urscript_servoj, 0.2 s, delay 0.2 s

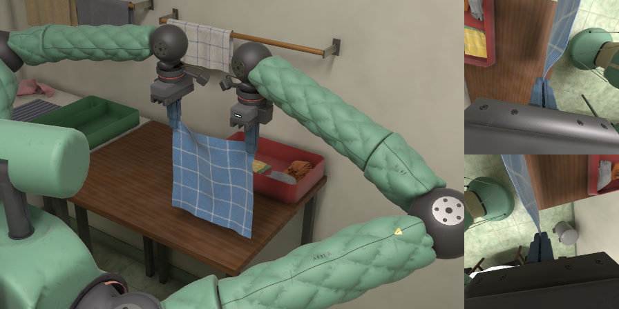R joints 116 46 -80 119 117 -104 -12, 579 -146 323, 6 0 -100, 100 0 6, 2. L joints 124 40 -90 117 120 -97 -11, 579 84 322, 5 0 -100, -100 0 -5, 2. Torso joints 456. Camera -357 -710 903, 73 48 -48, 56 -83 2
servoj([2.0206, 0.8019, -1.3962, 2.0708, 2.0348, -1.8236, -0.2177]) # right
rq_move(251) # right
servoj([2.1611, 0.6979, -1.5669, 2.0395, 2.0928, -1.6926, -0.1997]) # left
rq_move(251) # left
set_torso([0.456])

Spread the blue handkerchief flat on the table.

rq_move(248) # right
rq_move(248) # left
